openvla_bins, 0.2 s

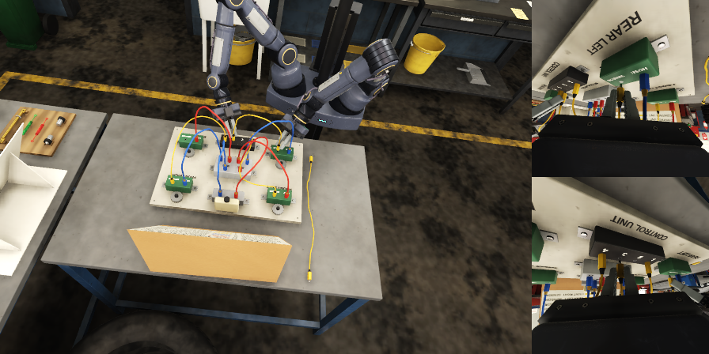R -140 -179 1377, 25 94 24, 89 -32 33, 12. L 60 -133 1361, -58 77 26, 68 64 -35, 12. Base. Camera 1108, 10 -56 -82

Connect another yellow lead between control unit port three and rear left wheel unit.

128 131 133 128 128 128 0 128 132 133 128 128 128 1 128 128 128
